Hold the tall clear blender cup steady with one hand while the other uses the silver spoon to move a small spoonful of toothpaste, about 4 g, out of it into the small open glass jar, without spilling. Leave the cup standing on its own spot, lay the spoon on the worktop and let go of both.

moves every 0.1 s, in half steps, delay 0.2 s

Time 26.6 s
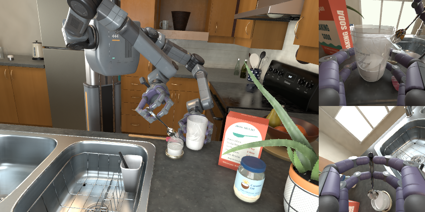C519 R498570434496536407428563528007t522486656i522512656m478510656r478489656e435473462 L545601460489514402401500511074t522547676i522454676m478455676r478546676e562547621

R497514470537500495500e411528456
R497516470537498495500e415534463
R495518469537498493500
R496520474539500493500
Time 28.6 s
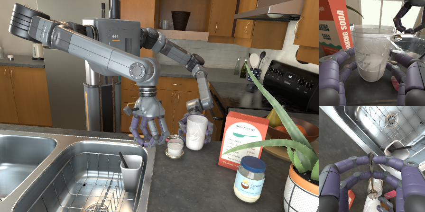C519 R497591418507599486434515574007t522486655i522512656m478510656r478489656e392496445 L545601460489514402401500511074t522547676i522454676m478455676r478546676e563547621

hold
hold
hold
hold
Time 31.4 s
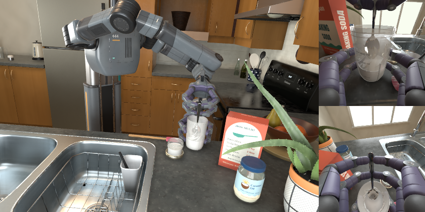C519 R542568445480542411403502523007t522486655i522512656m478510656r478489656e466484484 L545601460489514402401500511074t522547676i522454676m478455676r478546676e562547621

R501522508
R501514506504498498500
R500508502510498497500
R498502496516500495500
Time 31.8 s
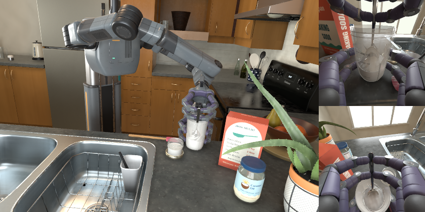C519 R542574447480540411403502523007t522486655i522512656m478510656r478489656e468491485 L545601460489514402401500511074t522547676i522454676m478455676r478546676e562547621

R497500492520500496500
R497498488522500496500
R495496484527500494500
R494492477529500492500
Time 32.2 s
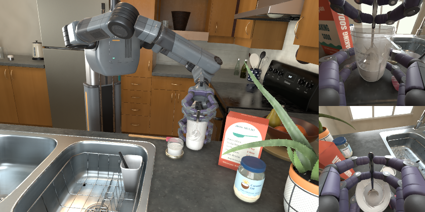C519 R542575446481552417403502523007t522486655i522512656m478510656r478489656e465489481 L545601460489514402401500511074t522547676i522454676m478455676r478546676e562547621

R492488471531500493500
R493488469533500493500
R493492467535500493500
R493498469535500491500
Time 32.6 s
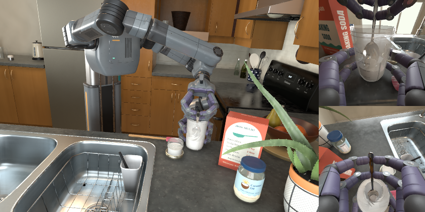C519 R541573441485570430403502524007t522486655i522512656m478510656r478489656e456487472 L545601460489514402401500511074t522547676i522454676m478455676r478546676e563547621

R493502469535500491500
R492506471535500491500
R494510475537500491500
R496512478537500491500
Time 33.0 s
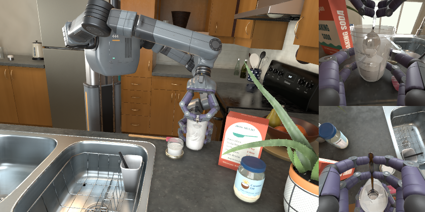C519 R539574435490587451403502524007t522486655i522512656m478510656r478489656e445488462 L545601460489514402401500511074t522547676i522454676m478455676r478546676e563547621

R496516482535500491500
R495518484535500491500
R495516486535500493500
R497516486535500491500
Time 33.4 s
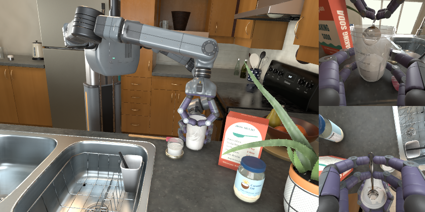C519 R539577432495596473403502525007t522486655i522512656m478510656r478489656e438495456 L545601460489514402401500511074t522547676i522454676m478455676r478546676e563547621

R497514488535500491500
R497512490533500493500
R499508494527500494500
R500504496518500496500
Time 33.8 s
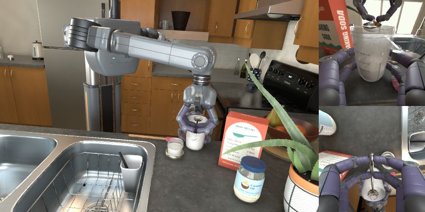C519 R538581430502600503403501525007t522486655i522512656m478510656r478489656e435504453 L545601460489514402401500511074t522547676i522454676m478455676r478546676e562547621

R500502500508500497500
hold
hold
hold
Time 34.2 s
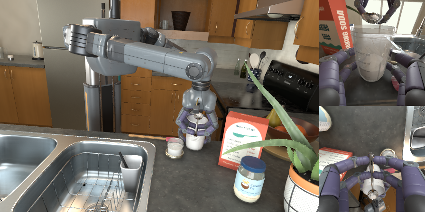C519 R538582429505599514403501525007t522486655i522512656m478510656r478489656e435508453 L545601460489514402401500511074t522547676i522454676m478455676r478546676e562547621

hold
hold
hold
hold
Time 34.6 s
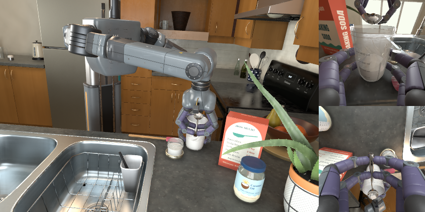C519 R538582429505599514403501525007t522486655i522512656m478510656r478489656e434508453 L545601460489514402401500511074t522547676i522454676m478455676r478546676e563547621

hold
hold
hold
hold
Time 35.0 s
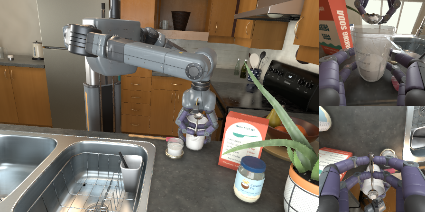C519 R538582429505599514403501525007t522486655i522512656m478510656r478489656e435508453 L545601460489514402401500511074t522547676i522454676m478455676r478546676e563547621

hold
hold
hold
R492498497500502500500
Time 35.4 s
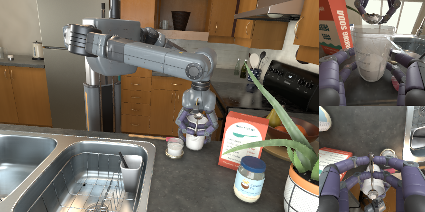C519 R538582429505599514403501525007t522486655i522512656m478510656r478489656e435508453 L545601460489514402401500511074t522547676i522454676m478455676r478546676e563547621

R486496495500506500500
R477496490502510500500
R465496489502512500500
R453496484500516500500
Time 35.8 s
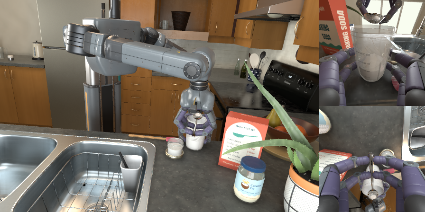C519 R536581429505599514404501528007t522486655i522512656m478510656r478489656e433508452 L545601460489514402401500511074t522547676i522454676m478455676r478546676e563547621

R445496481500520500500
R440496479502524500500
R435500480502524500500
R435506482500524500500
